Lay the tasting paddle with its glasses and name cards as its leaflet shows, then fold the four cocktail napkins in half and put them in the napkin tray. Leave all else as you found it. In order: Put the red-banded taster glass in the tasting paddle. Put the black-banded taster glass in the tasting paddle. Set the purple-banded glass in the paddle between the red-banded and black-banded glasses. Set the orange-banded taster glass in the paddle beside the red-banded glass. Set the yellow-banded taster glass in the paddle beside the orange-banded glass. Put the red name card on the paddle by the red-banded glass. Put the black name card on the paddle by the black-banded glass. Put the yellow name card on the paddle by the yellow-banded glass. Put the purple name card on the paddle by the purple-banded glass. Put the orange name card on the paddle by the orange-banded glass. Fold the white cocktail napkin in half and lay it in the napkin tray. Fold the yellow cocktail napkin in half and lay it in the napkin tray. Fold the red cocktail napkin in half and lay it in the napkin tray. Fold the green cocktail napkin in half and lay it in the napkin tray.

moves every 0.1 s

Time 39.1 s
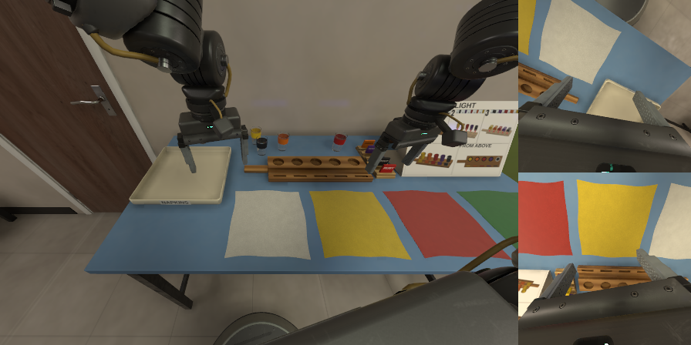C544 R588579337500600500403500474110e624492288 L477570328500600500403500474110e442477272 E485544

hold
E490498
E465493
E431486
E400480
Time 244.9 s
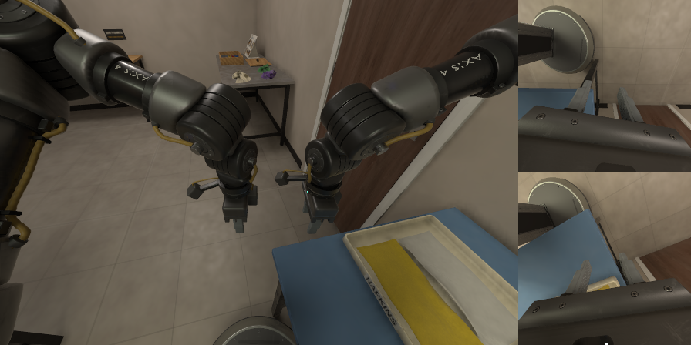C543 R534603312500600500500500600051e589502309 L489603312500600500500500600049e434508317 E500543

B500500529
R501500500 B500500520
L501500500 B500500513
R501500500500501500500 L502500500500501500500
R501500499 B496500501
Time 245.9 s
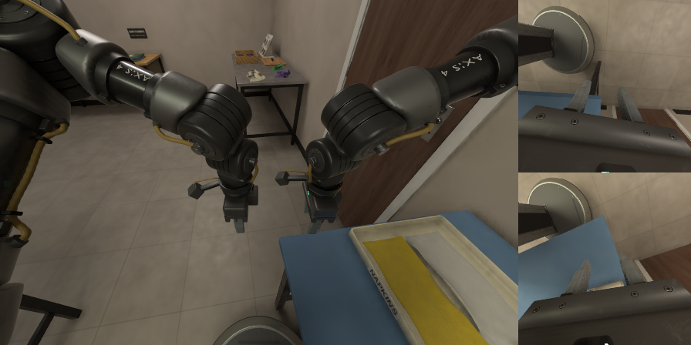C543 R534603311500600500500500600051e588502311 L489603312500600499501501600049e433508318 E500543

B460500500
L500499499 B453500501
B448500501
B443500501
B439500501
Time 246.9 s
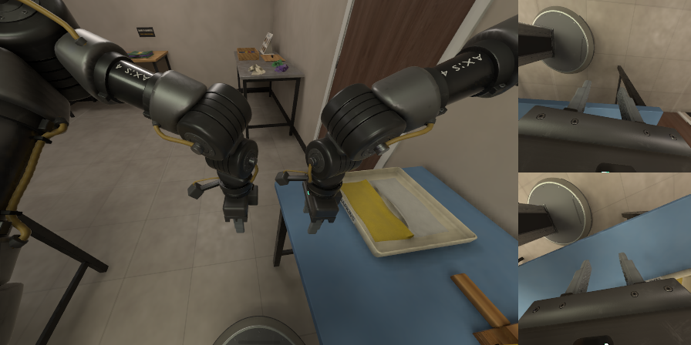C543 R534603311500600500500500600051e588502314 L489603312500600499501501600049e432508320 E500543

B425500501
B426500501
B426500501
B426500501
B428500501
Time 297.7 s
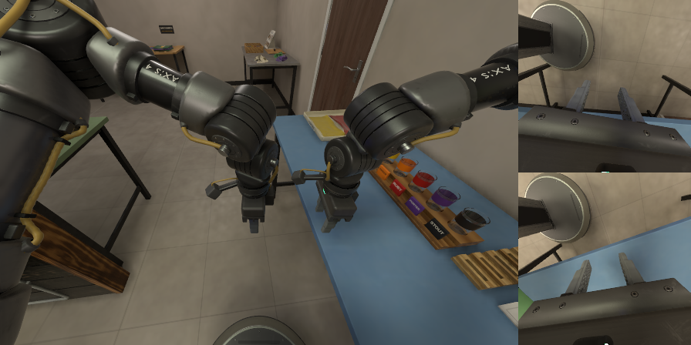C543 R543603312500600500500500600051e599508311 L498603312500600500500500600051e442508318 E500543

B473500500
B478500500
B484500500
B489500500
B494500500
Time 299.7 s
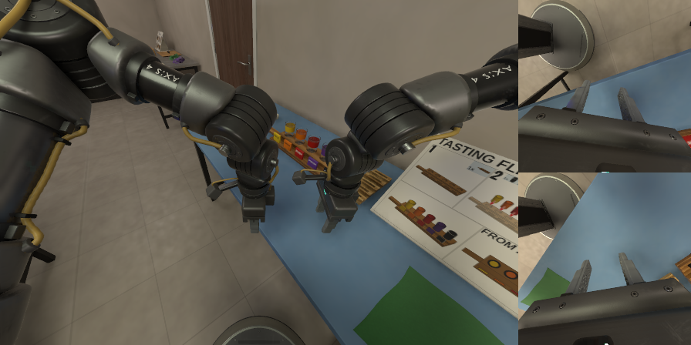C543 R543603312500600500500500600051e600508309 L498603312500600500500500600051e442508316 E500543

B500500418
L500499500 B500500415
B500500414
B500500416
B500500414
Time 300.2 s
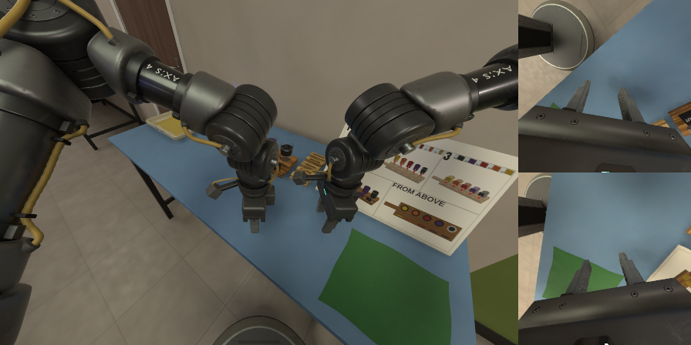C543 R543603312500600500500500600051e597508312 L498603312500600500500500600051e439508314 E500543

B500500416
B500500418
B500500420
B500500424
B500500426
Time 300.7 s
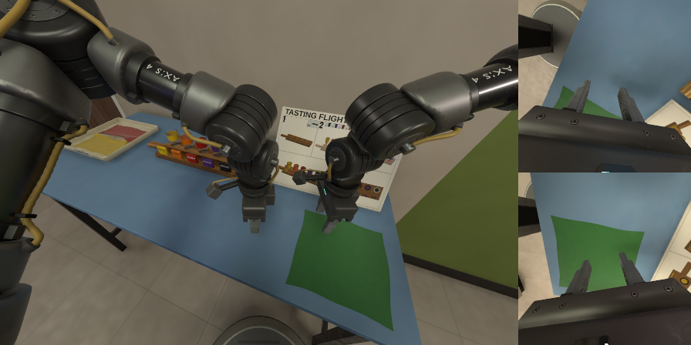C543 R543603312500600500500500600051e597508312 L498603312500600500500500600051e439508314 E500543

B500500432
B500500436
R499499500 B500500441
B500500448
B500500453
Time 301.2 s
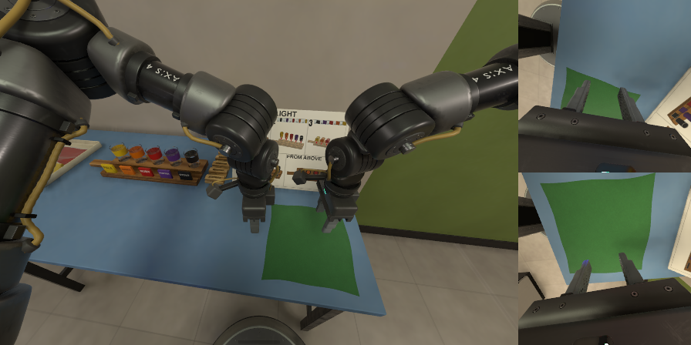C543 R543603312500600500500500600051e600508309 L498603312500600500500500600051e442508316 E500543

B500500460
R499500500 L499500500 B500500466
B500500474
B500500481
B500500489
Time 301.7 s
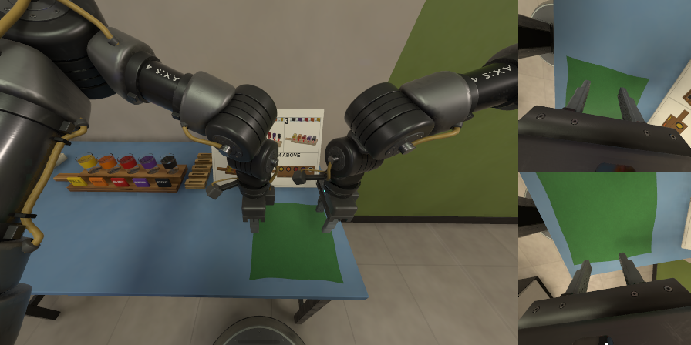C543 R543603312500600500500500600051e599508310 L498603312500600500500500600051e441508316 E500543

R499500500 L498500500
hold
hold
hold
hold
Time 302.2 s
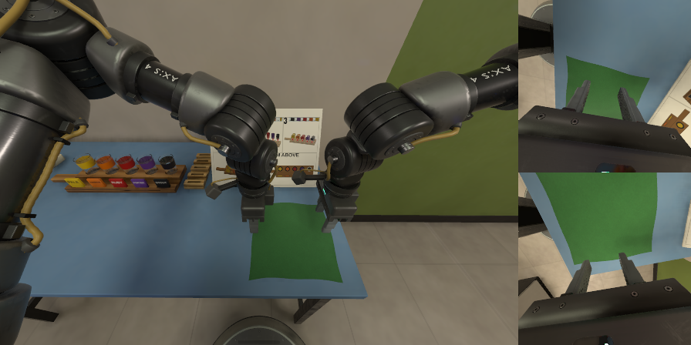C543 R543603312500600500500500600051e600508309 L498603312500600500500500600051e442508316 E500543

R503507501 L503507501
R505515502 L505515503
R507524504 L508523506
R509529505 L510529507
R510532505 L511532507
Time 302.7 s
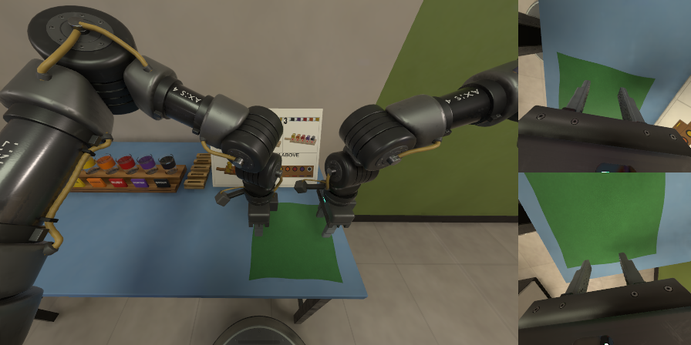C543 R546613314500600500500500600051e601515313 L501614314500600500500500600051e446515319 E500543

R510532505500501500500 L510532506
R507533503e501526510 L507532505
R504532501e498523509 L504532502
R501525500 L501525501
R500517500 L499517500
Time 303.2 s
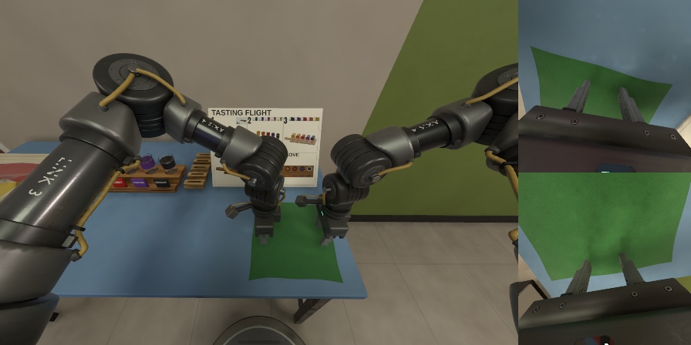C543 R549628315500600500500500600051e602528317 L504628316499600500500500600051e452527323 E500543

R499508500 L500507500
R500503499 L500503499500501499500
hold
hold
hold
R500501500 L500501500
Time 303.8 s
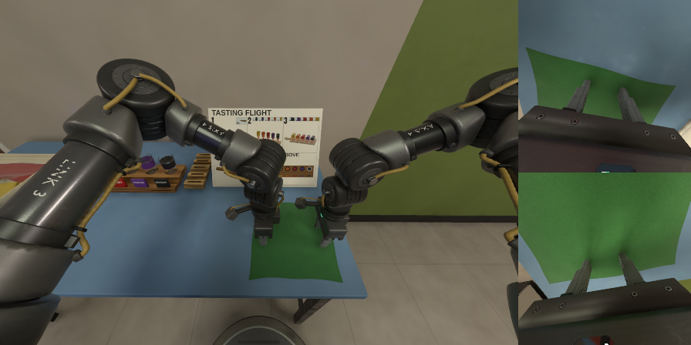C543 R549630315500600500500500600051e601530318 L504630316500600500500500600051e451529324 E500543

R500503500 L500503499500500501500
R500504501 L500505499
R500503501 L500504500
R499503500 L499503500
R499503500500500500497 L499503500500500500497
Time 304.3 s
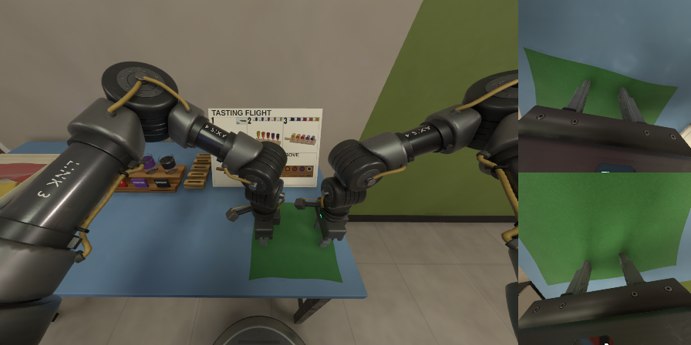C543 R549631315500600500501500600051e601531319 L504631316500600500500500600051e452530324 E500543

hold
hold
R500502500
hold
R500502500500500500496 L499503501500500500496
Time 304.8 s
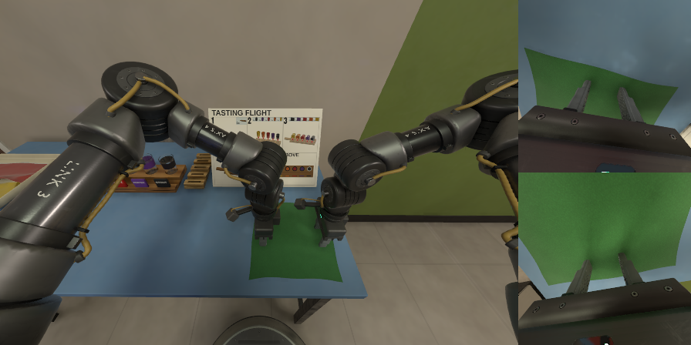C543 R549631315500600500501500600046e601531319 L504631316500600500500500600047e452530324 E500543

hold
hold
hold
R500502501500500500495 L500502501500500500494
hold
R500503501 L500503500
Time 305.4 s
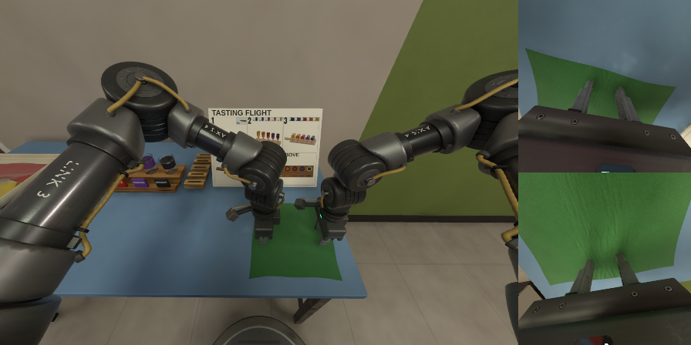C543 R549631315500600500501500600041e601531319 L504631316500600500500500600041e452530324 E500543

hold
R500502500500500500494 L500503500500500500494
hold
hold
R500503501 L499502501
R500503501500499500495 L499502501500500500495
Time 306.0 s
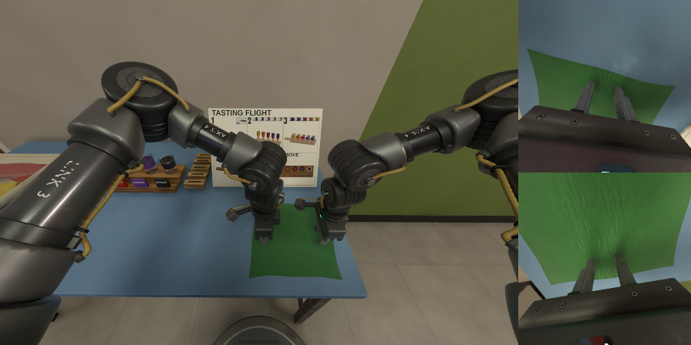C543 R549631315500600500500500600036e601531319 L504631316500600500500500600036e452530324 E500543

L500503501
R500502501500500500500
hold
R500502501500500500495 L500503500500500500494
hold
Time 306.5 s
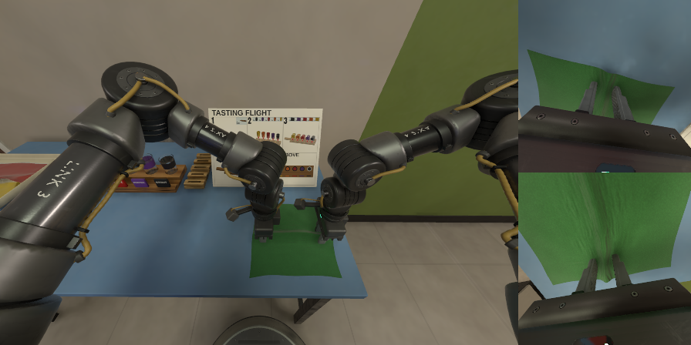C543 R549631315500600500500500600028e601531319 L504631316500600500500500600028e452530324 E500543

R500503500
hold
R500502500500500500494 L500502501500500500495
hold
R500503501 L500503501
hold
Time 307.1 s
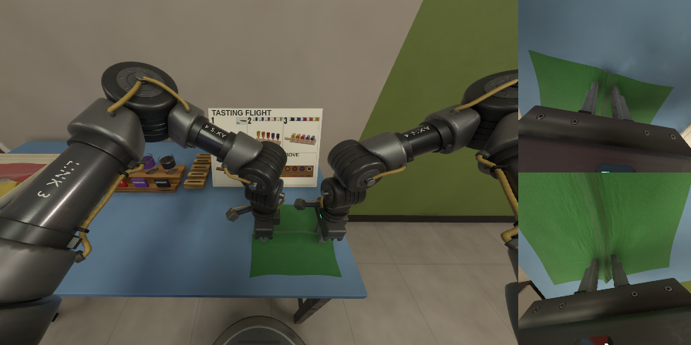C543 R549631315500600500500500600023e601531319 L504631316500600500500500600023e452530324 E500543

R500502501500500500495 L500503500500500500495
hold
hold
hold
R500503501500500500494 L500502501500500500494
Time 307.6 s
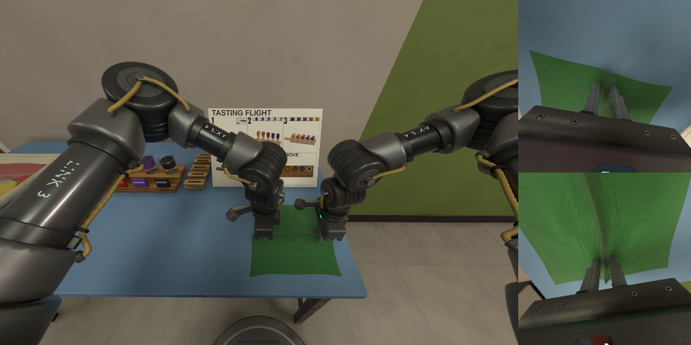C543 R549631315500600500500500600019e601531319 L504631316500600500500500600019e452530324 E500543

hold
L499503501
R500502501
R500502501500500500496 L500503501500500500496
hold
R500503500500500500497 L500503500500500500497
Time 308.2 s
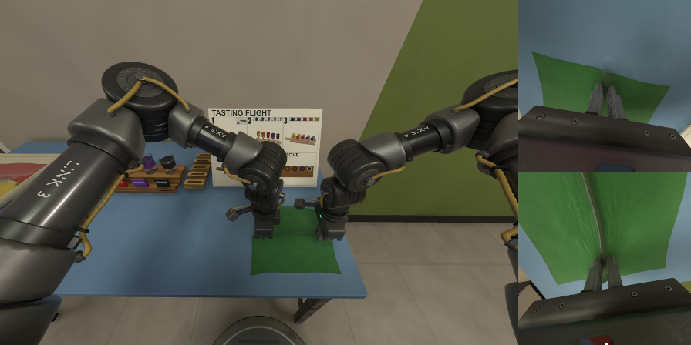C543 R549631315500600500500500600010e601531319 L504631316500600500500500600011e452530324 E500543

hold
R500502500 L499503500500500500497
hold
R500502501500500500495
hold
